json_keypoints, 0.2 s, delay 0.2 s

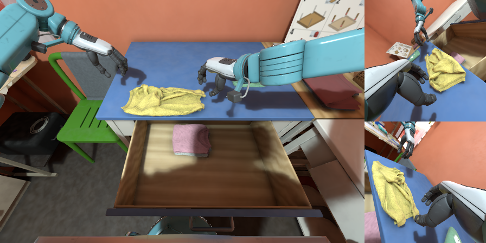R 568 -85 886, 25 16 -96, 80 53 30, 39, tips 15 20 124, 21 73 125, 4 74 125. L 644 247 887, 1 -14 -99, -6 99 -14, 42, tips 15 -18 124, 22 -75 125, 4 -76 126. Base. Head 0 55. Camera 218 -1 1182, 57 0 -82, 0 -100 0
{"right": {"points": [538.7, -104.1, 1001.0, 545.1, -100.1, 877.7, 591.7, -69.2, 895.0], "thumb": [15.1, 20.0, 124.3], "index": [21.5, 73.2, 125.2], "middle": [4.4, 73.8, 125.0]}, "left": {"points": [642.6, 263.5, 1005.7, 642.0, 277.4, 882.5, 645.8, 216.0, 891.2], "thumb": [15.1, -18.4, 124.3], "index": [21.5, -75.4, 125.2], "middle": [3.9, -75.6, 125.5]}, "base": [0.0, 0.0, 0.000], "head": [-0.001, 0.959]}

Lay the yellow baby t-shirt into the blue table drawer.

{"right": {"points": [541.3, -32.1, 1002.1, 541.7, -35.3, 878.7, 579.5, 7.3, 891.5], "thumb": [15.3, 19.8, 124.3]}, "left": {"points": [648.2, 260.0, 1001.7, 647.6, 273.0, 878.7, 651.3, 213.3, 887.2], "thumb": [15.1, -19.3, 124.3], "index": [21.5, -74.6, 125.2], "middle": [3.8, -74.8, 125.6]}, "base": [0.1, 0.0, 0.000], "head": [-0.002, 0.958]}
